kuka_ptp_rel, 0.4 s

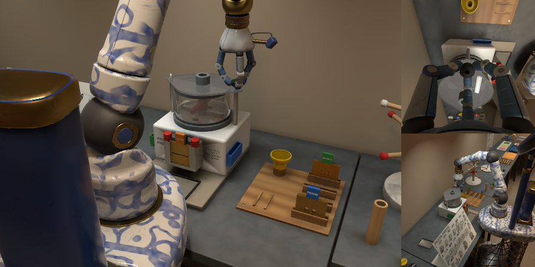R joints 41 20 25 101 -10 61 -152, 475 -162 264, 1 -1 -100, -75 66 -2, 22, tips 0 -20 146, 16 8 145, -17 9 145. Torso joints 572. Base. Camera -509 -299 654, 85 21 -48, 23 -97 -2

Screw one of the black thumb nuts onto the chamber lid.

PTP_REL {A1 -0.43, A2 0.15, A3 -0.26, A4 0.20, A5 -0.56, A6 -0.25, A7 0.96}
GRIP(7.0)
SET_thumb({thumb_x 0.0, thumb_y -1.5, thumb_z 2.3})
SET_index({index_x 4.1, index_y 1.8, index_z 3.9})
SET_middle({middle_x -3.4, middle_y 1.9, middle_z 4.1})
